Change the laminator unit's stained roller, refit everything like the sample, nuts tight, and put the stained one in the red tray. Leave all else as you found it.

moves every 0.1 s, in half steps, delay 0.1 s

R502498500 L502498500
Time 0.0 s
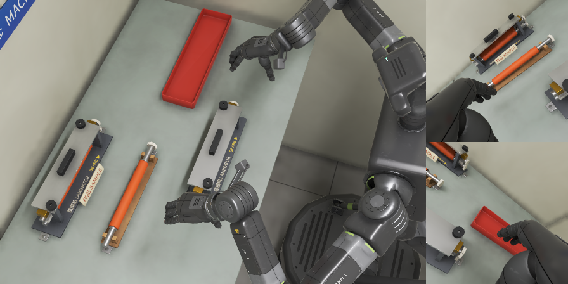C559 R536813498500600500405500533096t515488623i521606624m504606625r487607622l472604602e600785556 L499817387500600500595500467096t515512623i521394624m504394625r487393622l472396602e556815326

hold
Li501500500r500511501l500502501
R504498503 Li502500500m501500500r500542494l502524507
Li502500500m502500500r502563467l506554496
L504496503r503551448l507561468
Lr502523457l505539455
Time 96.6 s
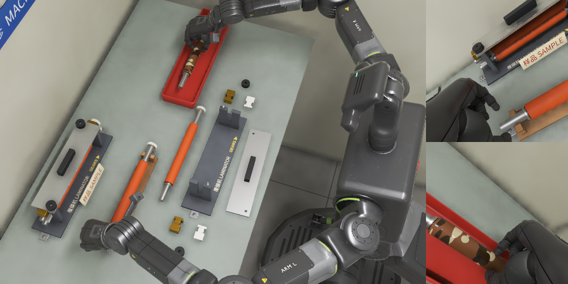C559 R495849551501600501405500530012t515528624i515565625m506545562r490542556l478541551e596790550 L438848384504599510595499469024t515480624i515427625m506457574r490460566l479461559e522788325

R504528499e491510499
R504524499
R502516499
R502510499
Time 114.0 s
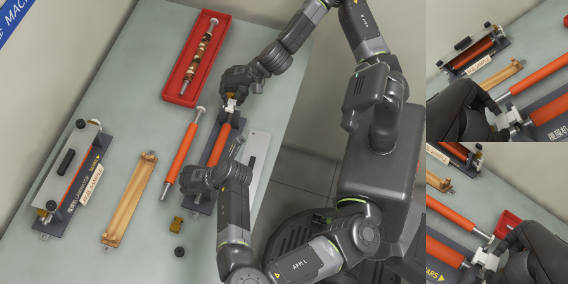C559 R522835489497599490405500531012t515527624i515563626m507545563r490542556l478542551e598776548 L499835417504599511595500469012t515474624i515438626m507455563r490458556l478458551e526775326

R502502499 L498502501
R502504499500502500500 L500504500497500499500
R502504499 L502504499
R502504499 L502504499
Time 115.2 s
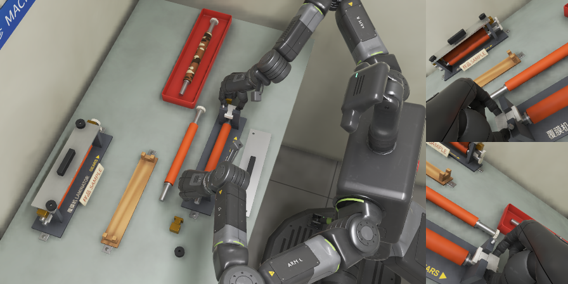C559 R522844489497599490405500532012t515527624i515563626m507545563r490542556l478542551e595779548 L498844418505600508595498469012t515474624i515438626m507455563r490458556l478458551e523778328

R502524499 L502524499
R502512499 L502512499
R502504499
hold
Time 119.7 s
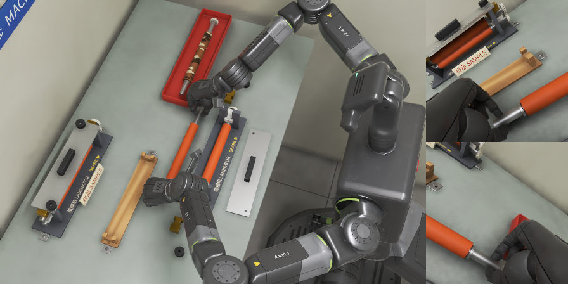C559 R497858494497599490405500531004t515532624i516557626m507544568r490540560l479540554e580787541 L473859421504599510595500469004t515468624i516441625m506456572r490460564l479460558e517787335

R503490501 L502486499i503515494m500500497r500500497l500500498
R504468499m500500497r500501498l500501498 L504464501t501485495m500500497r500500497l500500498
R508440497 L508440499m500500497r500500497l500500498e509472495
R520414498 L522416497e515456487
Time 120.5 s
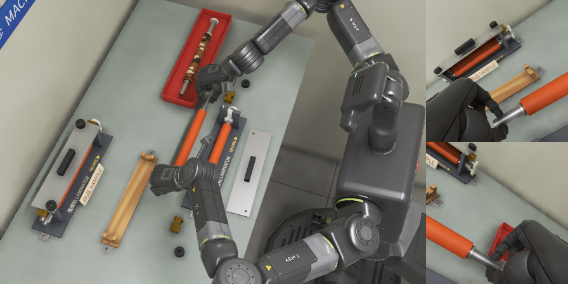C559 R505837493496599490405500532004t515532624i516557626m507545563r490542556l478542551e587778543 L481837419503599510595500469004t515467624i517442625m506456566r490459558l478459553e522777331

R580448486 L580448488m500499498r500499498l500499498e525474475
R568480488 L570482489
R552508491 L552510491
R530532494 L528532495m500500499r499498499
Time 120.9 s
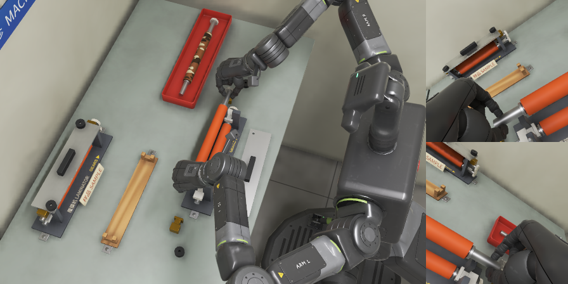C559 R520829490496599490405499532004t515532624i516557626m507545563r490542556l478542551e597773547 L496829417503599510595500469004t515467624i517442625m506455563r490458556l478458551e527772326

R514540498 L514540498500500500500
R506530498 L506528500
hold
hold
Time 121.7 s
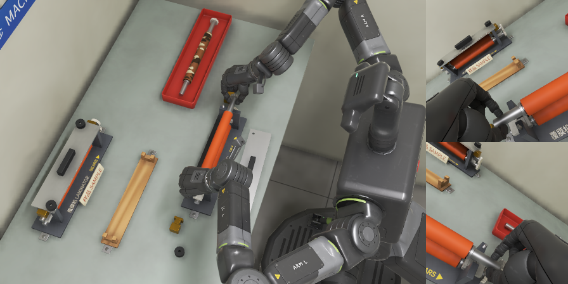C559 R523835490497599490405500532004t515532624i516557626m507545563r490542556l478542551e598777548 L499835416503599510595500469004t515467624i517442625m506455563r490457556l478458551e526775325

R500496500502498499500 L502500499502500499500
L502500499
R500498500 L502500499
R500502500 L502502499
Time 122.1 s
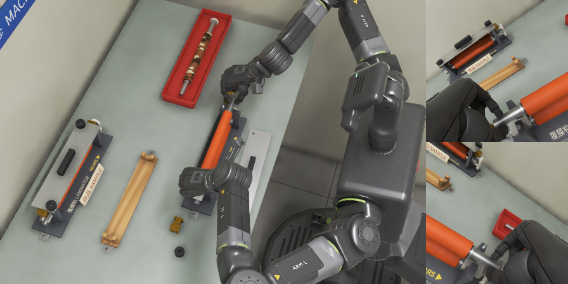C559 R522835490497600491405500531004t515532624i516557626m507545563r490542556l478542551e598777548 L499836416503599511595500469004t515467624i517442625m506455563r490457556l478458551e526776325

R502504499 L502504499
R502506499 L502506499
R502510499 L502510499
R502518499t502517494r500501499e496502499 L502518499
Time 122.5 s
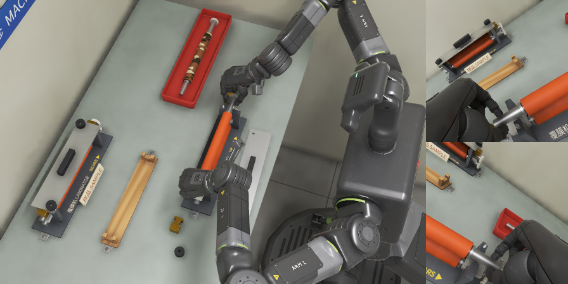C559 R522837490497600491405500531004t515532624i516557626m507545563r490542556l478542551e597777548 L499838416503599511595500469004t515467624i517442625m506455563r490457556l478458551e526776325

R502526499 L502528499t502485495
R502534499 L502534499
R502532499 L502530499e494510506
R502520499 L502520499
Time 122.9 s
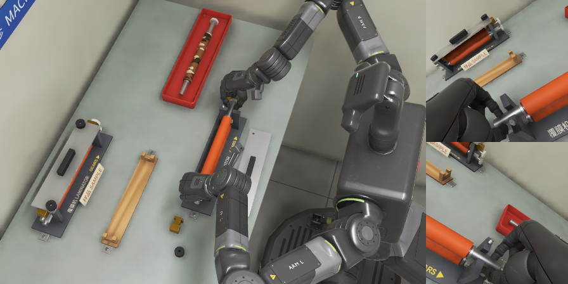C559 R522843490497600491405500531004t515532624i516557626m507545563r490543556l478542551e596779548 L499844416503599511595500469004t516467624i517442625m506455563r490457556l478458551e524779325

R502506499
hold
hold
R502498499 L502498499
hold
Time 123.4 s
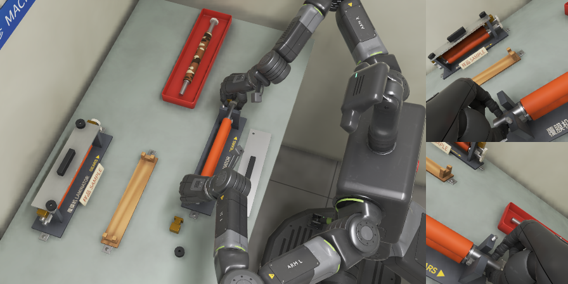C559 R522845490497600491405500531004t515532624i516557626m507545563r490543556l478542551e596781548 L499846416503599511595500469004t516467624i517442625m506455563r490457556l478458551e524779326

hold
hold
R502500499t501509497i501491497 L503500501t501492498i501507498
Rt500499500i500499500 Lt500501500i500501500
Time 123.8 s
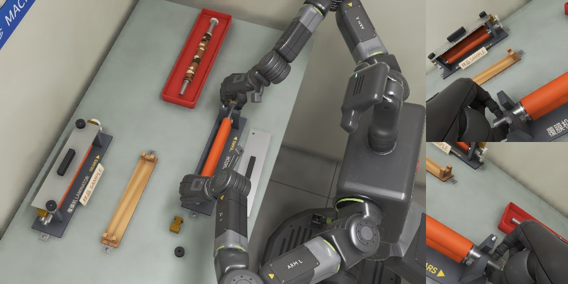C559 R522845490497600491405500531004t515532624i516557626m507545563r490543556l478542551e596781548 L499846416503599511595500469004t516467624i517442625m506455563r490457556l478458551e524779326

R502498499i500501500 Li500499500
Rt500499500i500502500 L502498499t500502500i500499500
R502494499t500498500i500502500 L502496499t500502500i500498500
R502490499t500497500i499502500 L502490499t500503500i500497500
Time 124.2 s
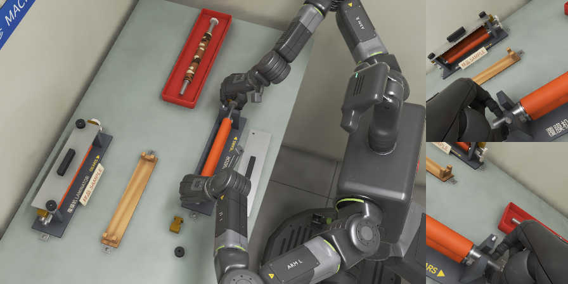C559 R522845490497600491405500531007t515530624i516559626m507545563r490543556l478542551e596781548 L499846416503599511595500469007t516469624i517440625m506455563r490457556l478458551e524779326

R502474499t500492500i499510499m500499504r500499504l500499503 L502476499t500508500i499490500m500501504r500502504l500501503
R503458503t500488500i499515499r500499503 L501464497t500512500i499486500m500501506
R501460516t500489500i500514500m500499508r500498507l501498506 L494470489m500500506r500502507l501502506
R501476535t500495500r500499504l500499504e533494510 L485490480m500500506l501501503
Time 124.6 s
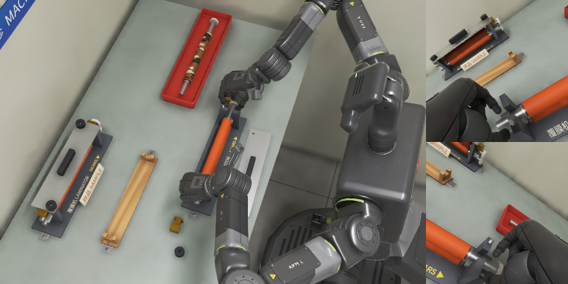C559 R522841490497600491405500531019t515522624i515568625m507544566r490542558l478541553e597779548 L499842416503599511595500469019t515477624i516431625m506456566r490459559l478459553e525778325

R500502563499500503500m500500506l500500503 L471514463501502502500i499498500m500500505r500500504l500500503
R498520585i500501500r500500502l500500502 L457532447m500501504r500500502l500500502
R500544589499500503500r500500502 L450542438501504504500m500500503r500500502e528536451
R501556580m499500501r500500502 L450544437499504504500i500499500r500500502e526534458
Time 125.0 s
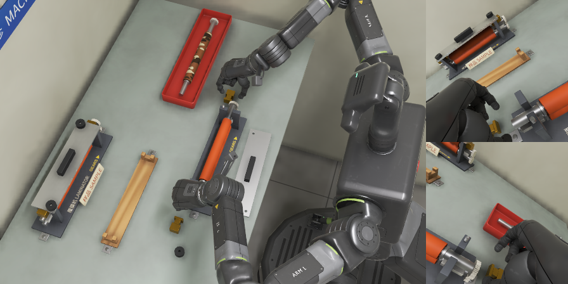C559 R522840502496599490405499531028t515517624i515576626m507543573r490541563l478540557e606782552 L493844410503599511595501468027t515483624i515424625m506456573r490459564l478460557e528782319

R502560556499500503500r500500502l501500501 L458538444499502504500m500500501l501500501e523526467
R502550531m500500501 L470530459501502504500e515518476
R502528512501500502500 L484514478e509510489
R501508502l500499501 L495504491l500501501
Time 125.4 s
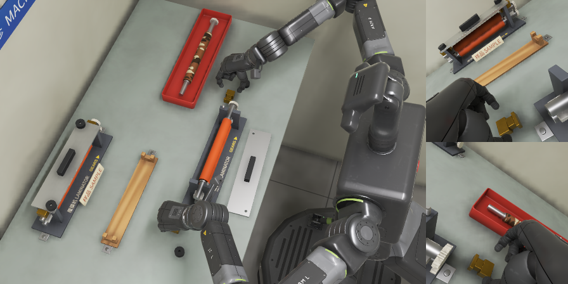C559 R522852514495599489405499531028t515517624i515576626m506543574r490541565l479540559e613789555 L484852399501599511594503466028t515483624i515424625m506456574r490459566l479460559e533787312

hold
hold
R502498499
R504504499t500505500i500494500 L503504501499498498500t500495500i500505500
R503516497501502496500 L503516501496496495500
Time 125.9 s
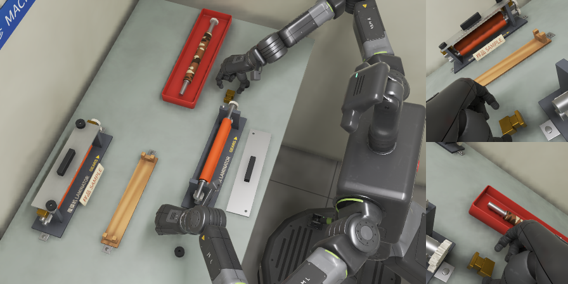C559 R522853514494599490405498530028t515517624i515576626m506543574r490541566l478539560e613790555 L483853398500599511594504466028t515483624i515424625m506456574r490459566l478461560e534788311

R503524497t500505500i500494500 L503524501496498493500
R501522497t500504500i500494500 L501524502t500497500i500504500
R502516499t500504500i500494500 L502516499t500497500i500504500
R502508499t500504500i500494500 L502508499i500504500
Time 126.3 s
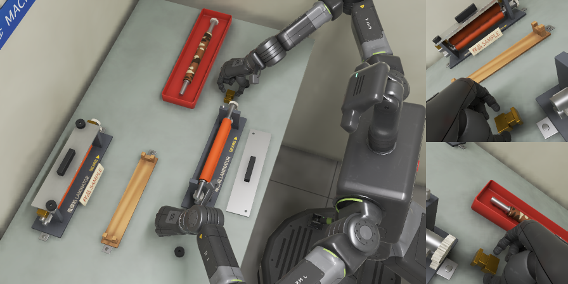C559 R522857514496599490405500531019t515523624i515569626m506543574r490541566l478539560e611791555 L483857398504600509594500467020t515478624i515428625m506457574r490459566l478461560e532788313

R502504499t500504500i500494500 L502504499t500497500i500504500
Rt500504500i500499499 Lt500497500i500504500
Rt500503500i500495499 Lt500497500i500504500
Rt501510497i502488496m500500498r500500498l501501498 L502498499t500497500i500505500
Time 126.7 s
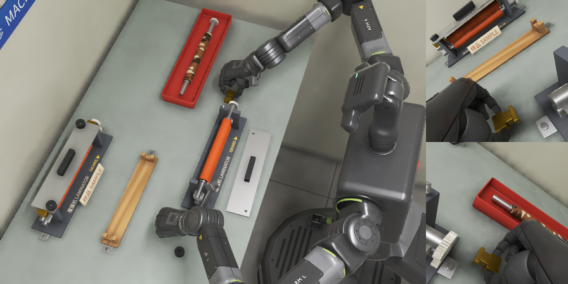C559 R522859514496599490405500531013t515526625i515564626m506543574r490541566l478539560e611791555 L483859398504599509594500467015t516475624i515433625m506457574r490459566l478461560e531789313

Rt501517495i503481494m500500497r500500497 Lt499502500i500505500
Rt502520494i504479493m500500497l501501497 Lt499497500i500504499
Rm500500497r500500497 Lt500488497i501511496m500500497r500500498l501499498
Rm500500497r500500497l501500498 Lt502479494i503516494r500500497
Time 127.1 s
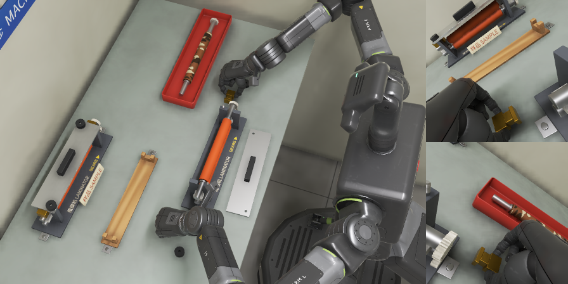C559 R522859514496599490405500531011t515527624i516562625m507544572r490541563l479540557e611791555 L483859398503600509594500467014t515475624i515437626m506457574r490459566l478461560e531789313

Rt502520494m500500497l500500498 Lt502480494i503517494m500500497l501499497
Rm500500497r500500497l500500498 L502496499t502479494i503518494m500500497r500500497
R501494502 L502492499t502480494m500500497r500500497l500500498
R502476499m500500497r500501497l500501498 L502480499m500500497l500500498
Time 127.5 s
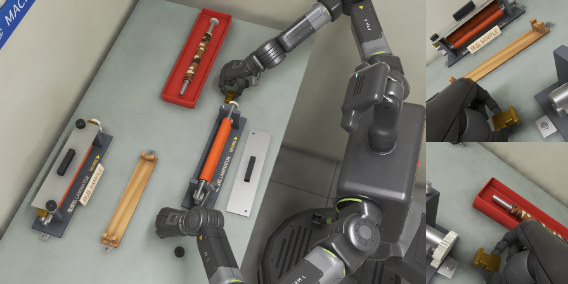C559 R522859514496599490405500531011t515527624i517562626m507544568r490540560l479540555e611791555 L483859398503600509594500467011t515473624i516437625m506456571r490459563l479460557e531789313

R502448493 L503460501m500500497r500500497l500500498
R502422480t503520494m500500497r500501498l500501498e499466496 L506436504500498500500
R503402463e491454490 L511416513i503519493m500500497r500499497l500499498e506480500
R501394447e479446486 L519408525e502462512
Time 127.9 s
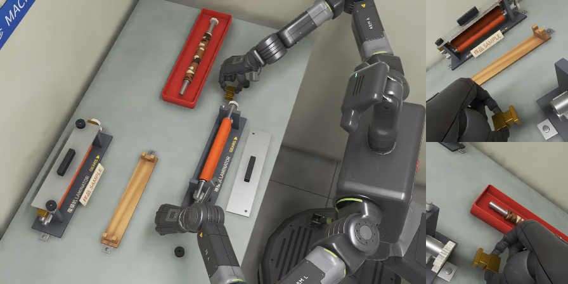C559 R522851513496599490405500532011t515527624i517562626m507544565r490541557l478541553e612788555 L484852398503600509595500467011t515472624i516437625m506456567r490459559l479460554e532787313

R502398436m500501499r500501499l500501499 L531416536m500500497r500499498l500499498e496454518
R500408430 L539426548500498500500e488450533
R500422424 L549438560e481454544
R502456430 L550460563m500499499r500499499l500499499e476458550
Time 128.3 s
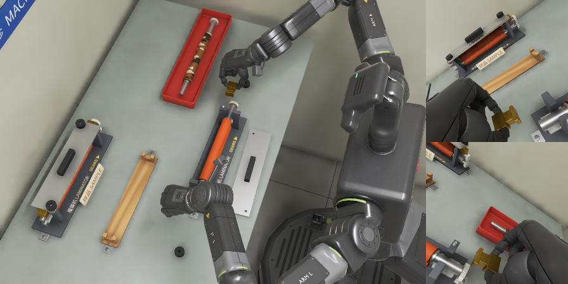C559 R522831500496599490405499531011t515527624i517562626m507544563r490542556l478542551e607777551 L489835405503599509595500468011t515472624i516437625m507456564r490458557l478459552e532779316

R503496444 L550480562e475466552
R503530465t504520494r499501499 L538502546e478480543
R503548482 L521516527
R502542493500500500500 L509518510
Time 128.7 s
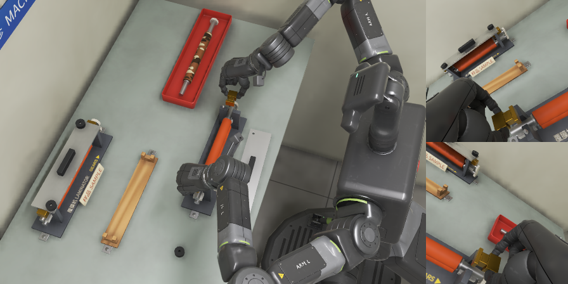C559 R522828489496599490405500531012t515527624i517562626m507545563r490543556l478542551e599772547 L498831417503600509595500469011t515472624i516437625m507455563r490458556l478458551e527772326

R501522497 L505510503
hold
hold
hold
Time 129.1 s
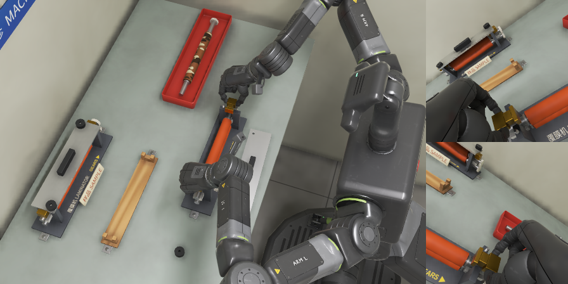C559 R522834488497599490405500531012t516527624i517562626m507545563r490543556l478542551e597774547 L499834419503600509595500469011t515472624i516437625m507455563r490458556l478458551e526772328

R503498501498502501500 L501498497504498499500
R503500503499504503500 L501500496508496499500
R503502501 L501502496510496499500
R503502501501502502500 L501502497508498499500
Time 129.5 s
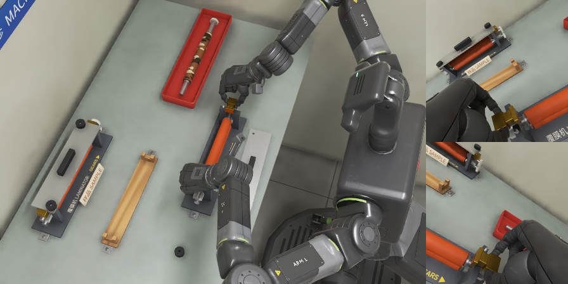C559 R522834489496599490405499533012t516527624i517562626m507545563r490543556l478542551e597774547 L499834418504599512595500470011t515472624i516437625m507455563r490458556l478458551e526773326

R503502501 L502502499
R503504501 L502504499
R502504499 L502504499
R502506499 L502506499
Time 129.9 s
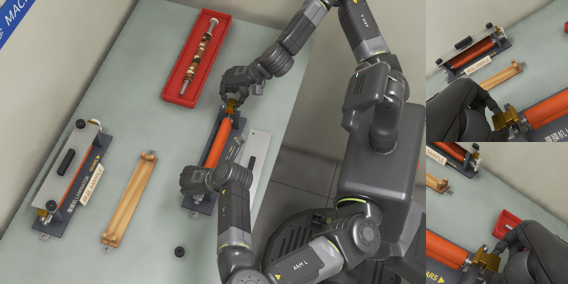C559 R522835489495599490406499534012t516527624i517562626m507545563r490543556l478542551e597775547 L499835418504599516596501471011t515472624i516437625m507455563r490458556l478458551e526775325

R502516499 L502516499
R502524499 L502524499
R502520499 L502520499
R502510499 L502510499
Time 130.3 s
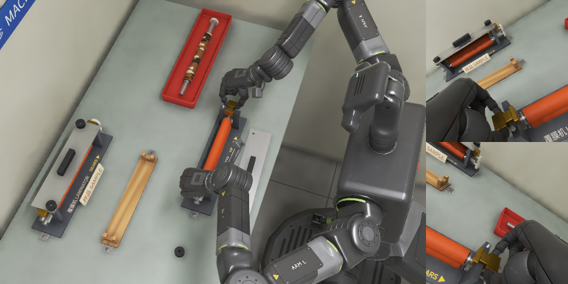C559 R522839489495599490406499534012t516527624i517562626m507545563r490543556l478542551e596777547 L499839418504599516596501471011t515472624i516437625m507455563r490458556l478458551e525777325

Rt504520494i501481493 L502502499
hold
R502498499
hold
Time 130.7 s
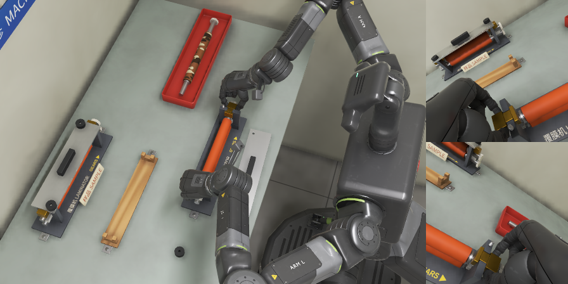C559 R522841489495599490406498533012t517527624i516562626m507545563r490543556l478542551e596778548 L499840418504599516596501471011t515472624i516437625m507455563r490458556l478458551e525778325

Lt503480494
Rt501511497i501490497 L502500499t501490497i501510497
R502500499t499500500i500499500 Lt499500500i500501500
Rt500499500i500501500 Lt500501500i500499500
Rt501499500i500502500 L502498499t500501500i500498500
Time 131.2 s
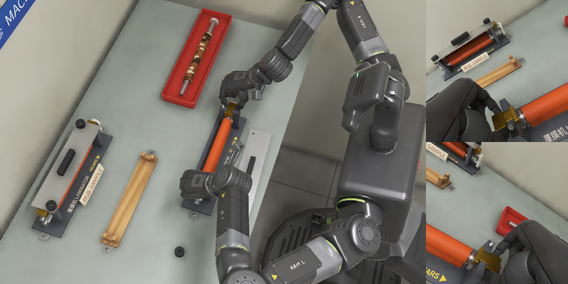C559 R522841489495599490406498533014t516525624i515563626m507545563r490543556l478542551e596778547 L499841418504599516596501471014t515474624i515436625m507455563r490458556l478458551e525778325

R503496501t501498500i500502500 L502496499t500502500i500498500
R502494499t500498500i500502500 L502494499t500502500i500498500
R502482499t499492500i500510500m500500502r500498504l501498502 L502482499498500501500t500508500i500491500m500501504r500501502l501502502
R501464497t499488500i500514500m500499507l500499503 L503464501494500502500t500513500i500486500m500502507r500502506l500501503e504474507
R501460497508498497500t499484500i500518500m500498508r500498507l501498505 L503460503487502504500t500517500i500482500m500502507l501502506e501462523
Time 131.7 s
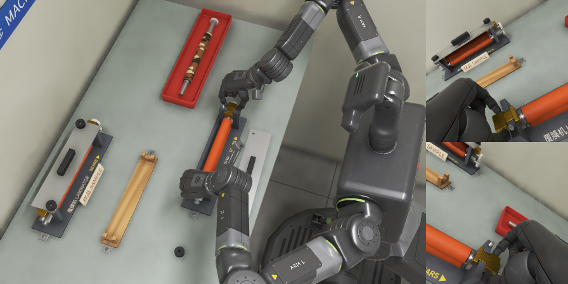C559 R522840489495599490406499534019t517522624i515567626m507545564r490542556l478542551e596777547 L499840418504599515596501471018t515477624i515432625m507456564r490458557l478458551e525777325

R501474497516496492500t499489500i500513500m500499507l500499504 L503474503475504506500t500511500m500500506l500501504e493458542
R499492498520496491500t499495500m500500504r500500504 L501490504475504506500m500499505r500500502
R499498498m500501503r500500502l500500502 Lr500500502l500500502
Rr500500502 L502498499496500501500r500500502
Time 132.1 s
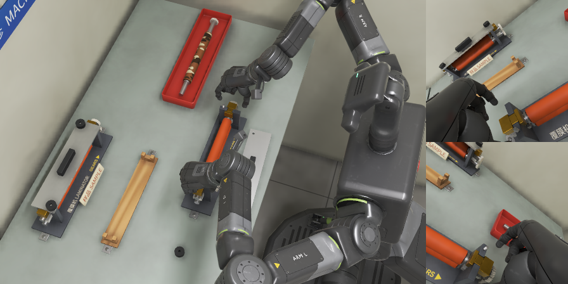C559 R522835489499600499405499532042t515507625i515585626m507543572r490540563l478540557e593772545 L499834418501600502595500469042t515492624i515414625m507457572r490460562l478460557e524770332

R504496499500500500500r500500502l501500502 Lr500500502
Lr500500502l501500501
R502498499
hold
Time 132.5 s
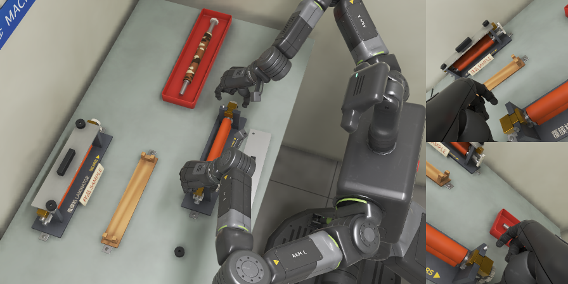C559 R522835489500600500405500531043t515507625i515586626m507544574r490541565l478540559e593772544 L499834418500600500595500469043t515493624i515414625m507456574r490460565l478460558e524769332

L500500500t500501500i500499500m500500501l500500501
Rl500499501 Lt500505501i502494501m499499512
Lt500512500i505487500m498486534
Lt500516499i506487500m499456547
